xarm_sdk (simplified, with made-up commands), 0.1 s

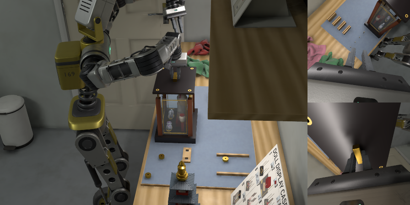R 395 -70 299, 5 25 -97, -98 21 0, 18. L 464 301 356, 15 -47 -87, -95 -30 0, 20. Base. Camera 217 -1663 1186, 4 84 -54, 99 -8 -6
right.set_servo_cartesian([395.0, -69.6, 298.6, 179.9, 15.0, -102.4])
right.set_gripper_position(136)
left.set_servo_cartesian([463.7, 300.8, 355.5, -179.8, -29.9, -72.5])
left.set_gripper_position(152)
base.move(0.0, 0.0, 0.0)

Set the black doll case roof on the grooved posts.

right.set_servo_cartesian([394.7, -70.5, 296.6, 180.0, 15.1, -102.3])
right.set_gripper_position(0)
left.set_servo_cartesian([463.6, 300.7, 355.6, -179.8, -29.9, -72.5])
